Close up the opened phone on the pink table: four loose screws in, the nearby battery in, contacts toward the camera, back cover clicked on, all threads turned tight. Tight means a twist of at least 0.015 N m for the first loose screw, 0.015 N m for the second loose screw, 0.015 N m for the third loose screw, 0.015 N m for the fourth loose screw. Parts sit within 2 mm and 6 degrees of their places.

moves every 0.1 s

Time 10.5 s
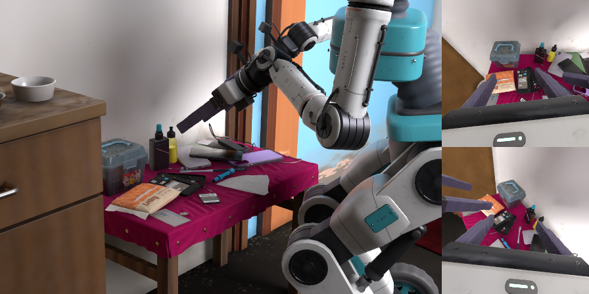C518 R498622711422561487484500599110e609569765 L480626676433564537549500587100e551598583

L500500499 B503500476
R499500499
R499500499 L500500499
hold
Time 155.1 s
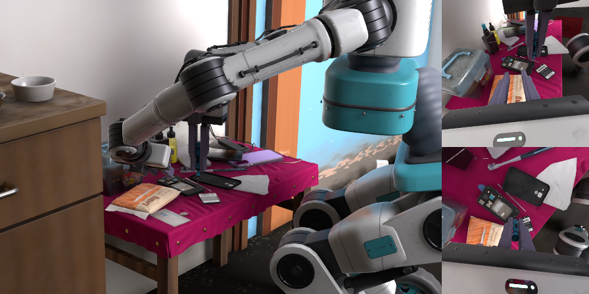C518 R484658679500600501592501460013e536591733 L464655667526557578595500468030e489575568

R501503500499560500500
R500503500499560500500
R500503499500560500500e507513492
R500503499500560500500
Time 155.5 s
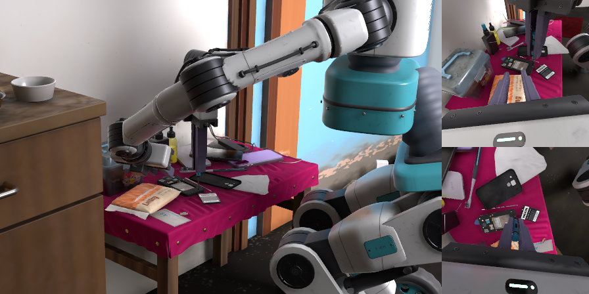C518 R485658679500600500525500403013e539597730 L464655667526557578595500468030e489575568

R500503500500560500500
R500503500500560501500
R500503500500560501500
R500503500500560500500
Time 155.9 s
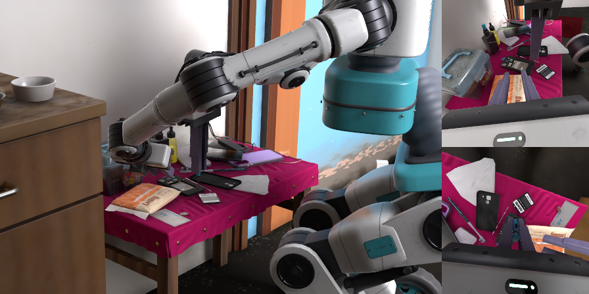C518 R484658679500600500440500420013e543603724 L464655667526557578595500468030e489575568

R500503500500560500500e508512486
R500503500500560500500
R500503501500560500500
R500502501500552500500
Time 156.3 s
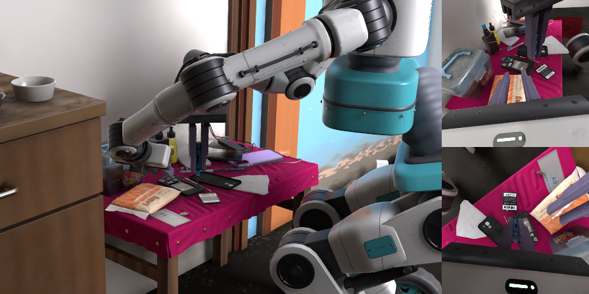C518 R484658678500600500400500496013e546608717 L464655667526557578595500468030e489575568

R501498501500510500500
R501494500500465500500
R500494500500445500500e490486520
R500498500500442500500e490485521
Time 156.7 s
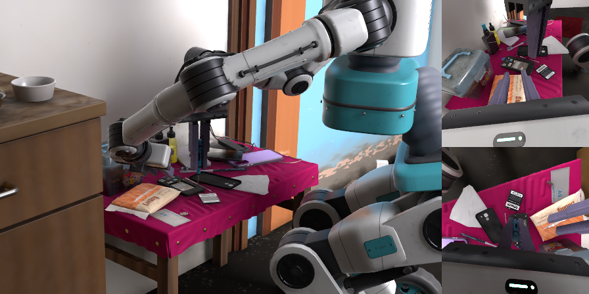C518 R484656679500600501414500449013e545606720 L464655667526557578595500468030e489575568

R501500501499442499500
R501500501500442499500
R500499501500441500500
R500499500500441500500
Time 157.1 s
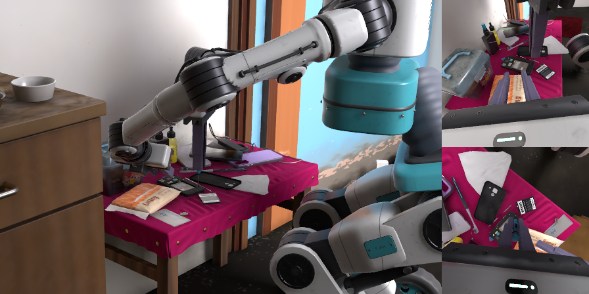C518 R485656679500600500486500401013e541600727 L464655667526557578595500468030e489575568

R500500501500441499500
R500500501500441499500
R499500500500441500500
R499500500500441500500
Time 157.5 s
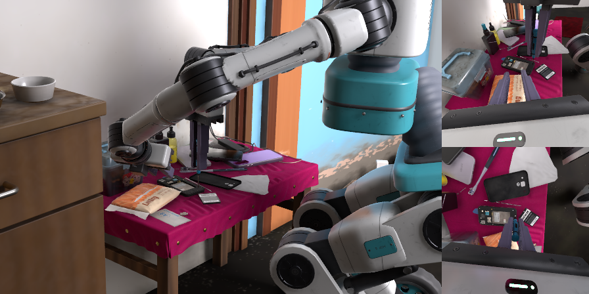C518 R484656679500600501569501428013e538594731 L464655667526557578595500468030e489575568

R499500500500442500500e493484509
R499500500499442500500
R500499500500441499500
R500500501500441499500
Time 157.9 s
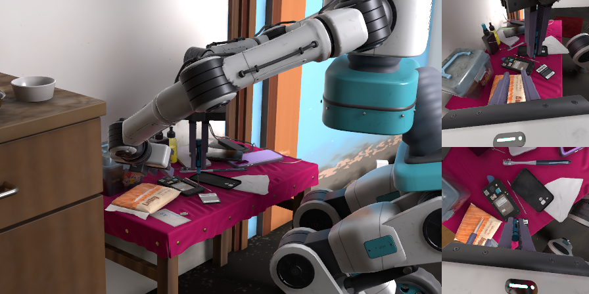C518 R484656679500600500600500509013e535588734 L463655667526557578595500468030e489575568

R499500500500441500500
R499500500500441500500
R500499499500441500500
R500499499499441500500
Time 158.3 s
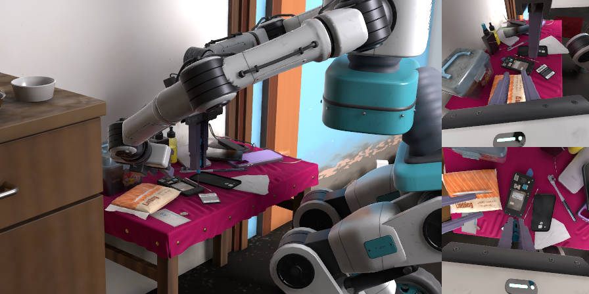C518 R484656679500600501555500583013e533583735 L464655667526557578595500468030e489575568

R500500499499441500500
R500500499500445500500
R499500500500466500500
hold
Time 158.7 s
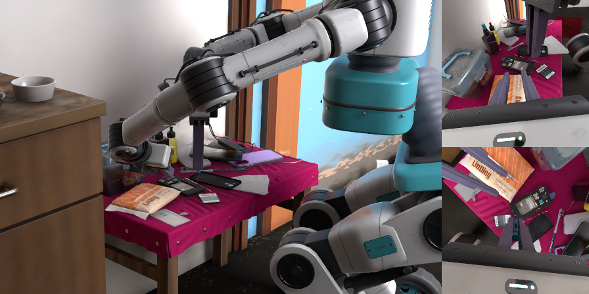C518 R484656679500600500495500600013e532580736 L464655667526557578595500468030e489575568

R500500500
R500500500500500500500
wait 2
R500502500
R500505500
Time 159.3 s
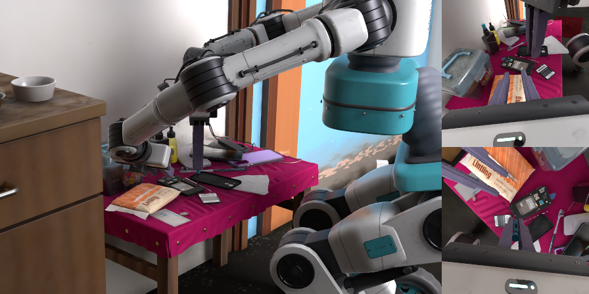C518 R484656679500600500494500600013e532580736 L464655667526557578595500468030e489575568

R500506500
R500506500500504500500
R500503500500524500500e501502500
R501503501500547500500
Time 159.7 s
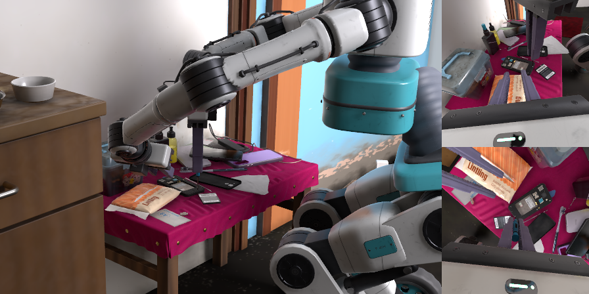C518 R484658679500600500510500600013e532581736 L464655667526557578595500468030e489575568

R501504501500557500500
R501504501500559500500
R501503501500559500500
R501503501500559500500
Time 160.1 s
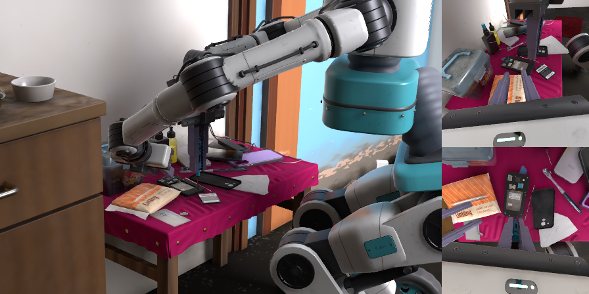C518 R484658679500600500582500557013e534585735 L464655667526557578595500468030e489575568

R501503500500559500500
R501503500500559500500
R501503500500559500500e505511496
R501503500500559500500
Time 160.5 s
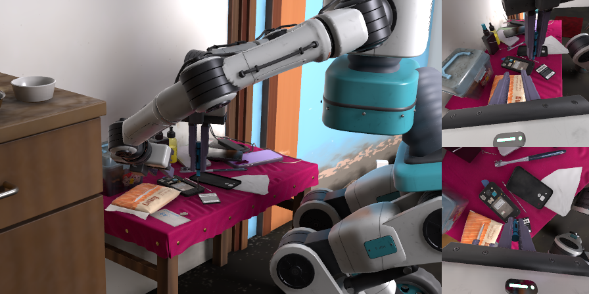C518 R484658679500600500596500472013e536591733 L464655667526557578595500468030e489575568

R501503500500559500500
R501503500500559500500
R500503500499559500500
R500503500499559500500
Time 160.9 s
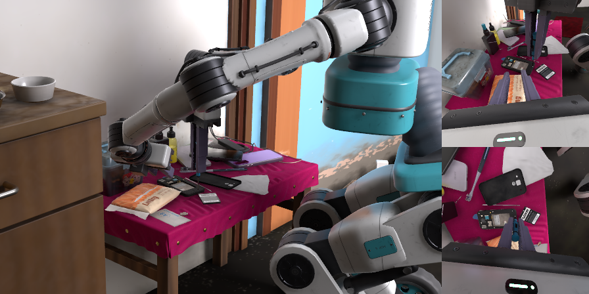C518 R484658679500600500539500408013e539597730 L464655667526557578595500468030e489575568

R500503500500560500500
R500503500500560500500
R500503500500559500500e508513489
R500503501500559500500
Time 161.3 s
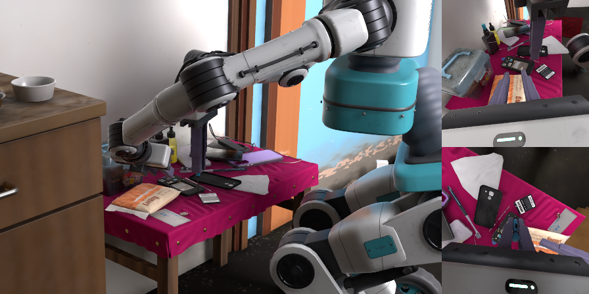C518 R484658679500600500453500412013e542602725 L464655667526557578595500468030e489575568

R500503501500559500500
R500503501500559500500
R500503501500559500500
R500502501500551500500e508510486
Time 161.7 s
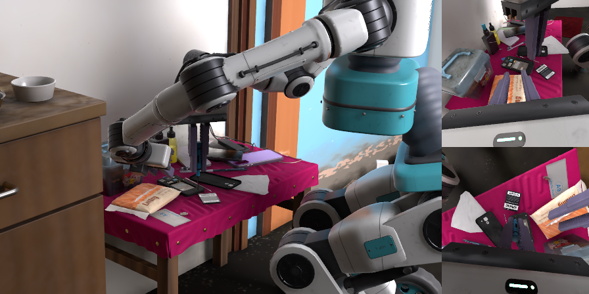C518 R484658679500600500402500481013e546608717 L464655667526557578595500468030e489575568

R501498501500511500500
R501494500500467500500
R500494500500447500500
R500498501500444500500
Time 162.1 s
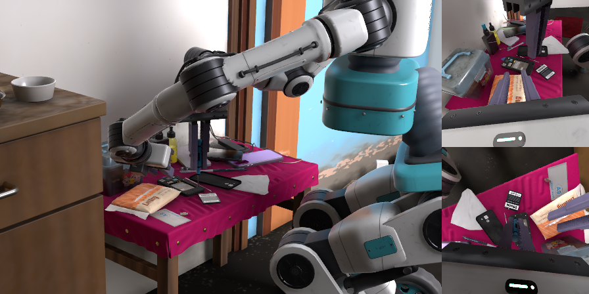C518 R484656679500600500411500455013e545606720 L464655667526557578595500468030e489575568

R500500501500443500500e491485518
R500499500500443500500
R500499500500443499500
R500500500500447499500
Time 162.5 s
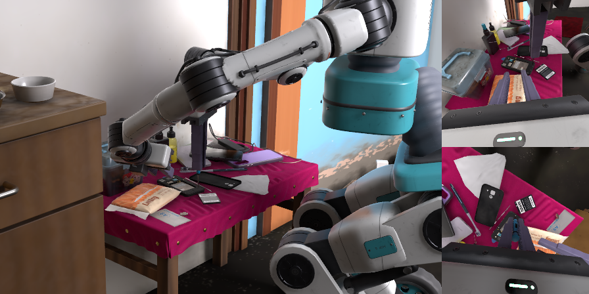C518 R485656679500600500477500403013e541600727 L463655667526557578595500468030e489575568

R500500501500467500500
hold
hold
R500500500500500500500
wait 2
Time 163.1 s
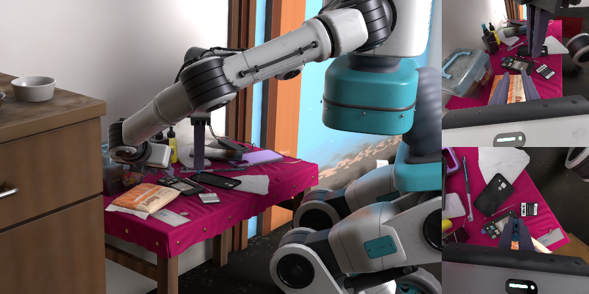C518 R485656679500600500506500400013e540598729 L464655667526557578595500468030e489575568

R500502499
R499505499
R499507499
R500508500500504500500
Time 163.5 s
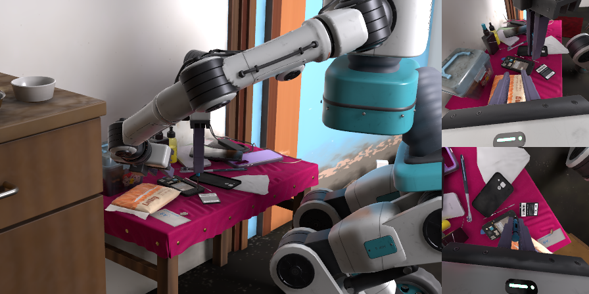C518 R484658679500600501505501400013e540599728 L464655667526557578595500468030e489575568

R500506500500524500500
R500506500499546500500
R500506500499556500500e509514490
R500506500500558500500e509513488
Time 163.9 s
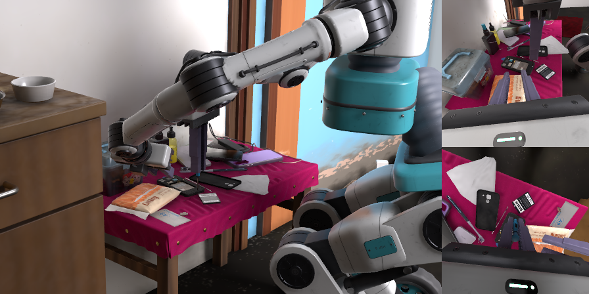C518 R484658679500600500442500419013e542602724 L464655667526557578595500468030e489575568

R500506499500559500500e510514486
R500506500500559501500
R500506500500558501500
R500506500499554500500
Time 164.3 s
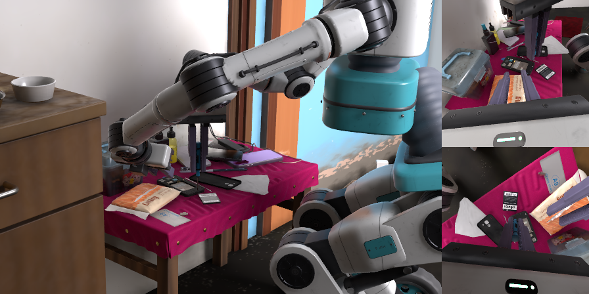C518 R484658678500600501400500492013e546608717 L464655667526557578595500468030e489575568

R500506500499535500500
R501505500500509501500
R501504500500478501500
R501502500499455500500e494491518
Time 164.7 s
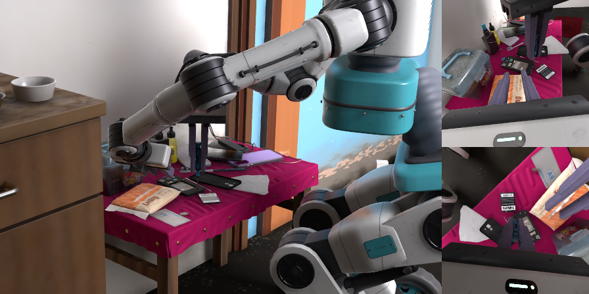C518 R484658678500600501401500487013e547609715 L464655667526557578595500468030e489575568

R501498500499448499500
R501494500500449500500
R500494501500450500500
R500498501500454499500
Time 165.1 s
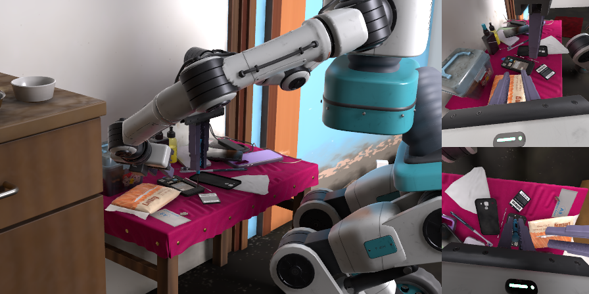C518 R484656679500600500438500422013e543604723 L463655667526557578595500468030e489575568

R500500500500471499500
R500500500500490500500
hold
hold
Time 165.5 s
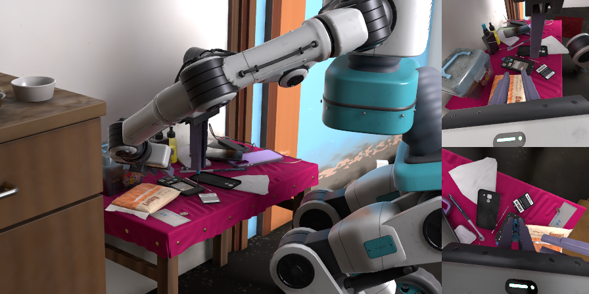C518 R484656678500600500452500412013e542602724 L464655667526557578595500468030e489575568

R500502501
R500505501
R500507500
R500508500500504500500
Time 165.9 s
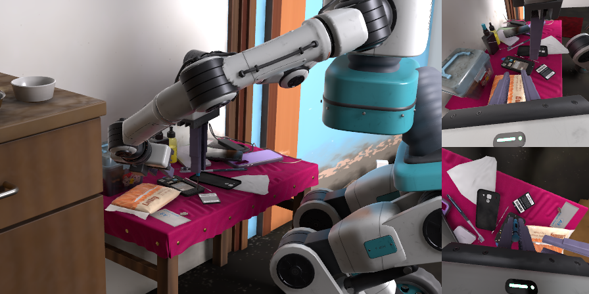C518 R484658679500600500451500413013e542602724 L464655667526557578595500468030e489575568

R500506499500523500500
R500506499499543500500e507510491
R500506499499553501500e508512489
R500506499500555501500
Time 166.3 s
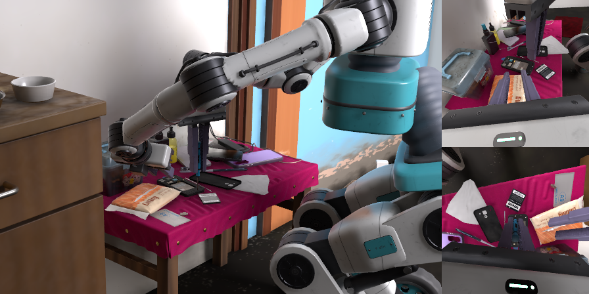C518 R484658679500600501409500459013e544605721 L464655667526557578595500468030e489575568

R500506500500555500500
R500506500499551500500
R500506500499532501500
R500505500500508501500
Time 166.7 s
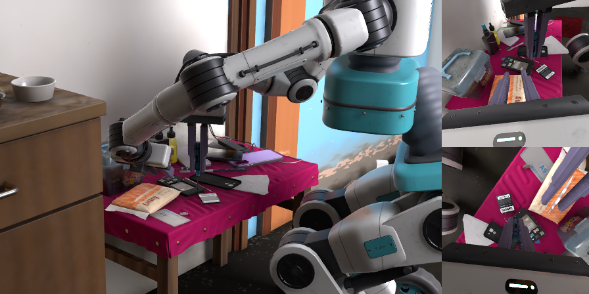C518 R484658679500600500401500515013e547609714 L464655667526557578595500468030e489575568

R500504500500478500500
R500502500499455500500e494492518
R501498500499447500500
R501494500500446500500
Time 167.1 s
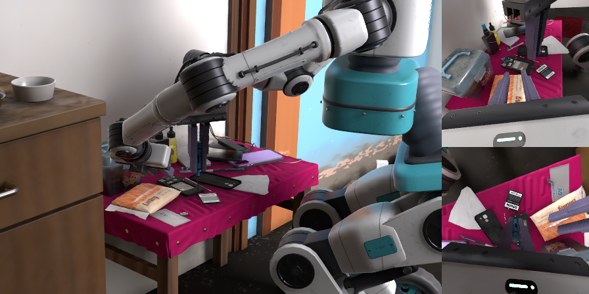C518 R484657679500600500412500453013e545607720 L464655667526557578595500468030e489575568

R500494500500447500500
R500498501500451500500
R500500500500470500500
R501500500500490500500
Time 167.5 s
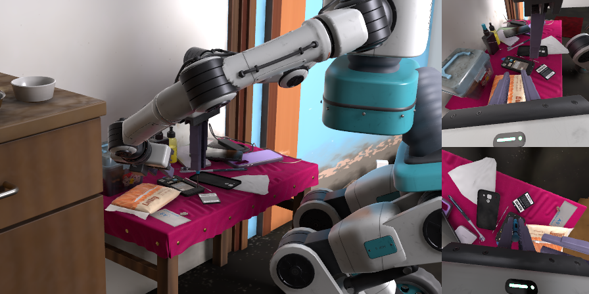C518 R484656679500600500452500412013e542602725 L463655667526557578595500468030e489575568

R500500500
hold
R500499500500499500500
R501496501500492500500
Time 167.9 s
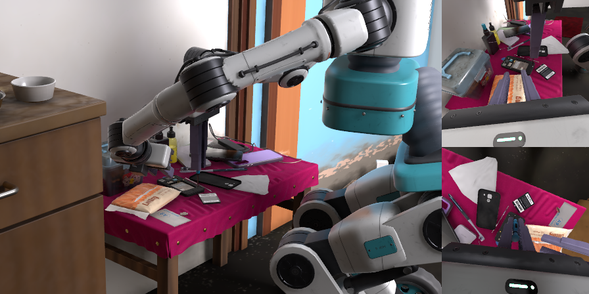C518 R484656679500600500454500411013e542602725 L463655667526557578595500468030e489575568

R503492503500483500500e497492510
R506485505500470500500
R507481506500459501500
R505482506500455505500
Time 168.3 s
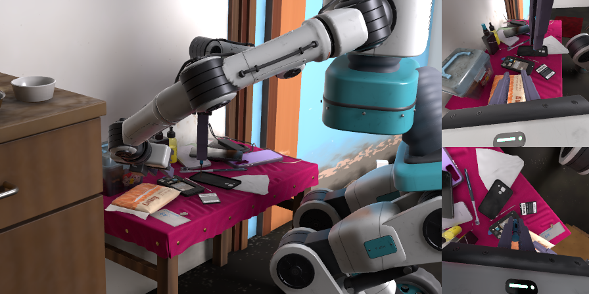C518 R487649681497600500503500400013e541598731 L464655667526557578595500468030e489575568

R502486506501456511500
R498492503500459518500
R494495501499463524500
R493497499500465526500
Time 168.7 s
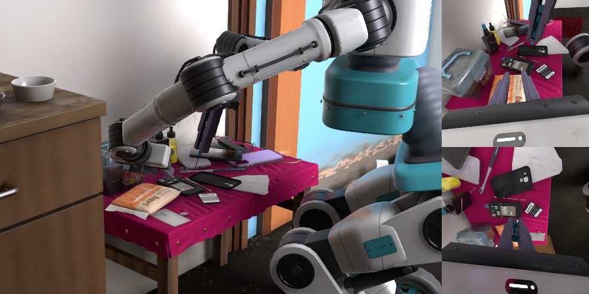C518 R485646682469595491558511419013e548596745 L464655667526557578595500468030e489575568

R494497499502465527500
R494497499505465527500
R495497500507466527500
R496496500510467526500
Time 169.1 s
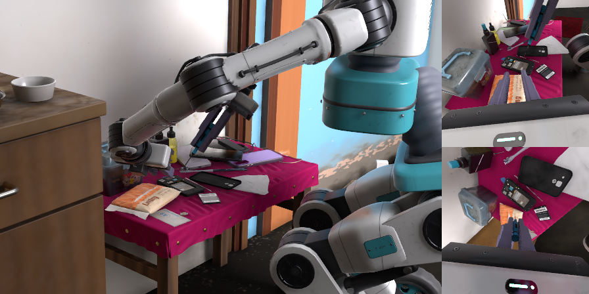C518 R483644682442578476579546460013e563594759 L464655667526557578595500468030e489575568

R497496500513467527500
R497496499515468527500
R497496499516470527500 L501498501
R497496500517471528500 L504495502501501499500
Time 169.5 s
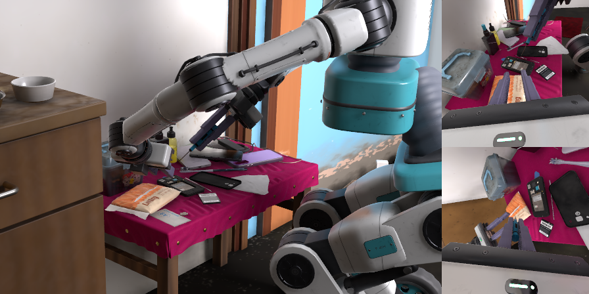C518 R482642682429559461560579511013e572590767 L464654667526557578595500468030e489575568

R499496500519471528500 L507492502503502499500
R500496499520472528500 L509490502504503499500
R499496499520473528500 L511488502504503498500
R500497499520473528500 L512486503504503498500
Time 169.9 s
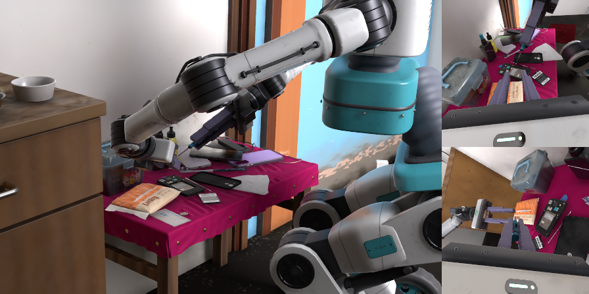C518 R481641682428542445509584553013e578587770 L468649668531552580593500464030e490575567

R501498499521474529500 L512486504505503498500
R502498499521474529500 L511486504505503498500
R502498499520474529500 L512487503504503498500
R502498499520474529500 L512486503504504498500
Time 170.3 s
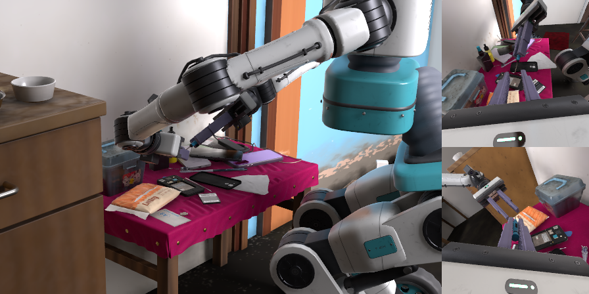C518 R482640681437531429451555568013e581590770 L473643669536545582592500460030e490575564

R503499499519474529500 L511486504505504498500
R503499499518474528500 L511487504505503498500
R503500500517477526500 L511489503504502498500
R503500500513482519500 L508491502503502498500
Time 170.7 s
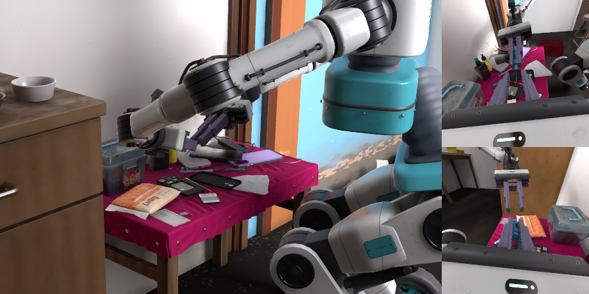C518 R483640681453530417415510552013e580594766 L478638671541539583590500456030e491575563

R502500500508488512500 L505494501502502499500
R501499499504494506500 L502497500
L501499500
hold
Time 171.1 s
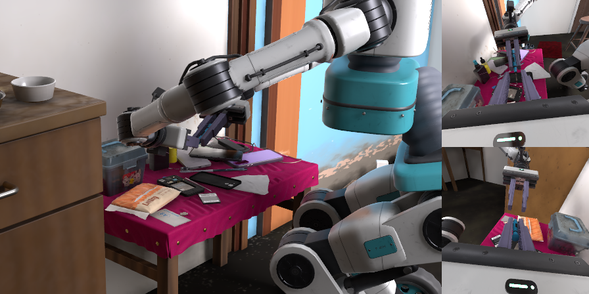C518 R484640681457531415411500545013e578594766 L479637671542538583589500455030e491575563

hold
L501501502501500500488
L503503505
L504505509501500499500
L505506511
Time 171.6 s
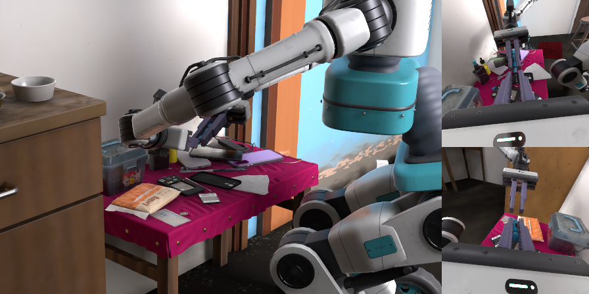C518 R484640681457531415411501545013e578594766 L480638673542537583589500455018e491577565

L506506510
L504506508501499500500
L503504506
L501503503500500500500
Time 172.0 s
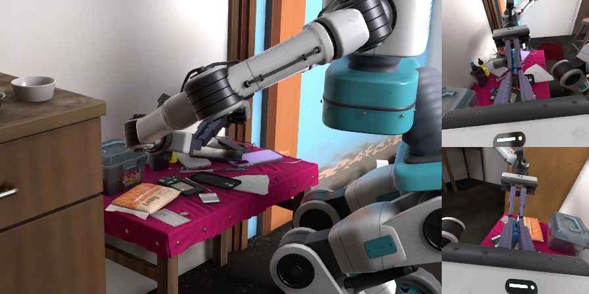C518 R484640681457531415411501545013e578594766 L482640677542535584590500455018e491580567

hold
L500501500
hold
L501500500500500500482
hold
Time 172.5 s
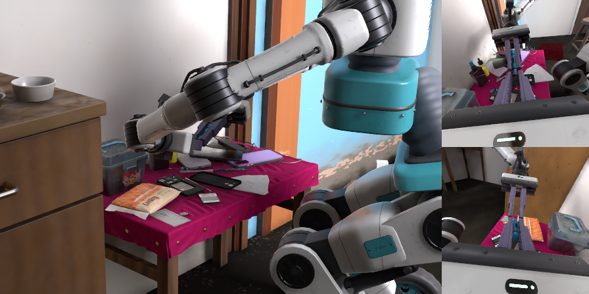C518 R484640681457531415411501545013e578594766 L482641677542536584589500455018e491580567

L500500500
hold
R500500500
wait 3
R500500500500500500517
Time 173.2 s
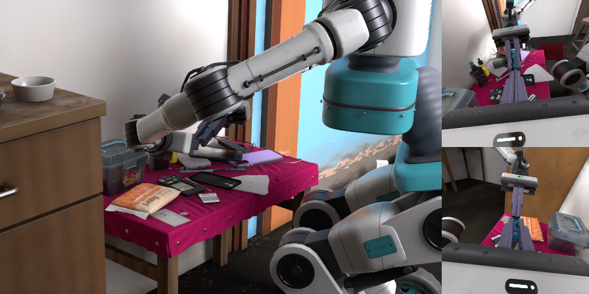C518 R484640681457531415411501545013e578594766 L482641677542536584589500455001e491580567

hold
hold
hold
hold
hold
